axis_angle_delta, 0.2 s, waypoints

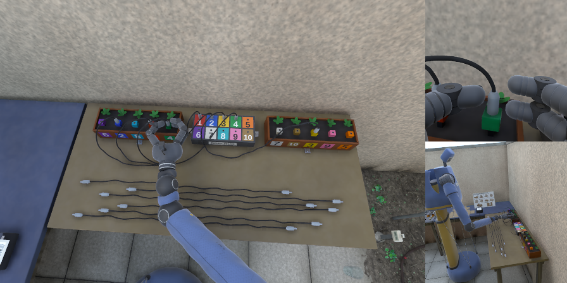R 863 -81 126, 99 10 -4, 10 -99 1, 23, tips 0 -23 159, 15 22 160, -15 22 160. Base. Camera 423 -278 927, 40 2 -91, 2 -100 -1

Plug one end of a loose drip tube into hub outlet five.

position: -0.2 0.0 0.3; rotation: -0.45 -0.87 0.19 0.1; gripper: 2.2; thumb: 0.0 0.1 0.0; index: 0.0 0.0 0.0; middle: 0.0 0.1 0.0
base: 0.0 0.0 0.0
